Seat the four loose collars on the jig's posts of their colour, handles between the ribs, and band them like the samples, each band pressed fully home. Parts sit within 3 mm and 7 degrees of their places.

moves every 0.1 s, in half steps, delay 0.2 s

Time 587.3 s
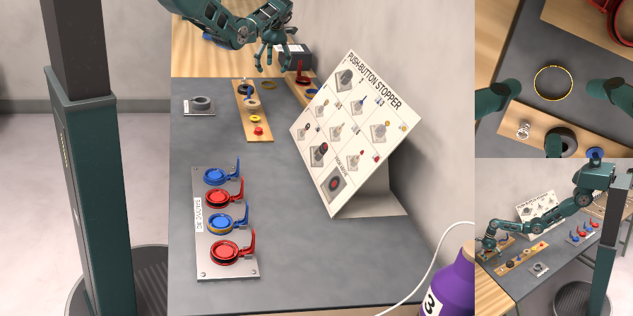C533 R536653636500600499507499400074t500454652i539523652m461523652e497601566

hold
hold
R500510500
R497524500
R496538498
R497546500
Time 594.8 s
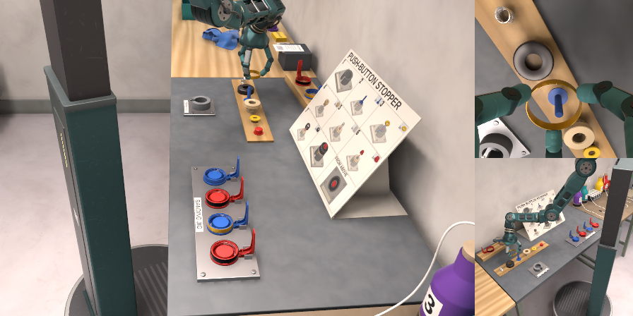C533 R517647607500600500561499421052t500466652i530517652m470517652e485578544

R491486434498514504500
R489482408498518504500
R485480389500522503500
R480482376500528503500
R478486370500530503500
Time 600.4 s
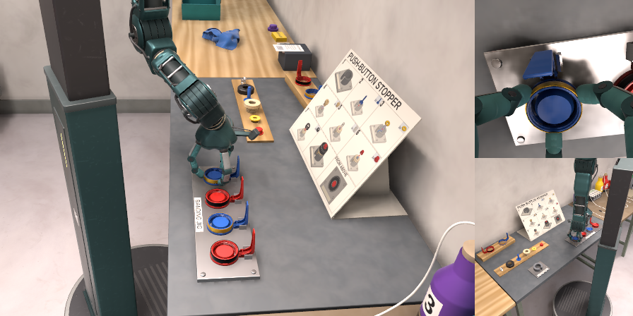C533 R492665481501600499448500414051t500466651i529517651m470517651e450590520

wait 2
R500510500t500520493i475486489m526485489
R500500500t500499500i499500501m501500501
R500498500i500500501m500500501
R500500500500498500500t500499500i501500500m499500500
Rt500499499i501500499m500500499
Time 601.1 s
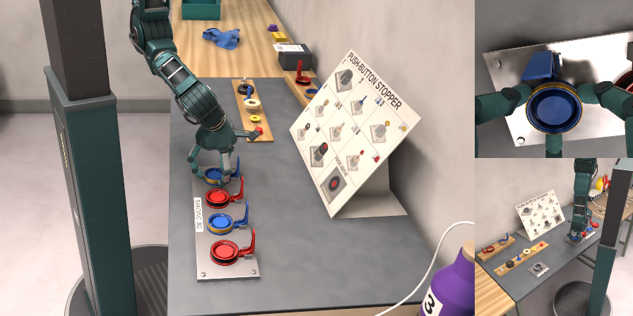C533 R492666481500600500448500415053t500465651i530517651m470518651e450590520

Rm499500499
Rt500499500
R500496500t500497500i502501500m498501500
R500480500t500493501i507504501m494503501
R501460502t500493501i507504501
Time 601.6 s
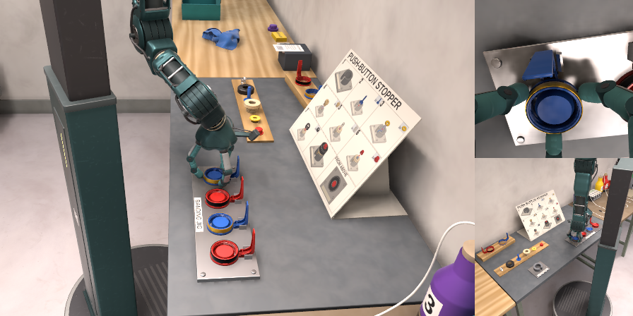C533 R492666481500600500448500414058t500463651i532519651m468519651e450590520

R506432508m495503501
R510412517
R520400530
R527402540
R523428535
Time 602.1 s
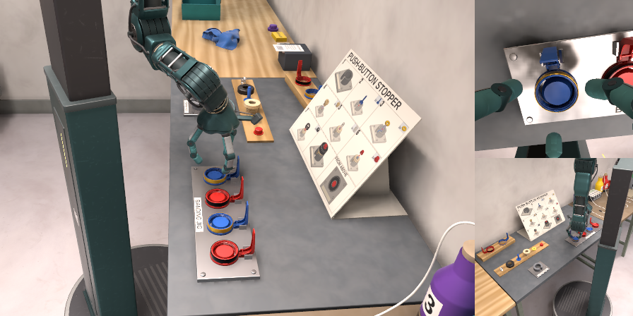C533 R493655482500600500448500414072t500455652i539522652m462522652e448590523

R518460524t500499500
R510484513
hold
hold
hold
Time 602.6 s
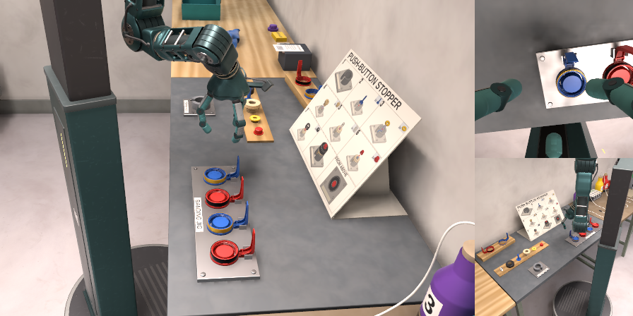C533 R498637490500600500448500414073t500455652i539522652m461522652e444589522

hold
hold
hold
hold
hold
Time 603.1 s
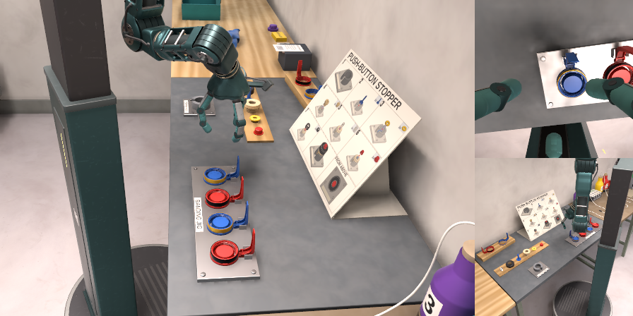C533 R498637490500600500448500414074t500454652i539522652m461522652e444589522

hold
hold
hold
hold
hold
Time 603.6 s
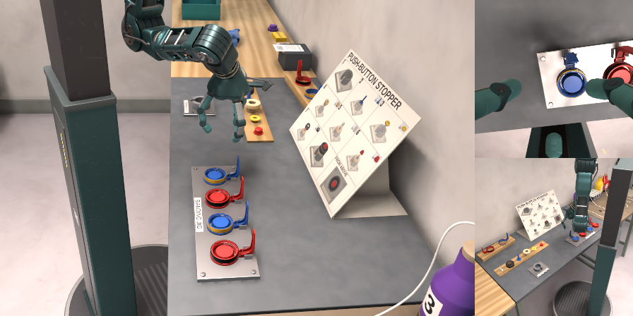C533 R498637490500600500448500414074t500454652i539522652m461522652e444589522

done
